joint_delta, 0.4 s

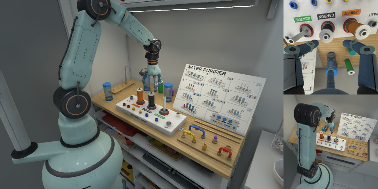R joints 56 20 106 7 50 -65, 257 -385 164, 1 0 -100, 100 8 0, 67, tips 0 -42 146, 36 21 146, -35 20 146. Torso joints 293. Base. Camera -599 -226 591, 87 -9 -48, -13 -99 -5

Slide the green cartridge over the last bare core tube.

R443621290490582752506t500497500i502501501m497502500 B500500500
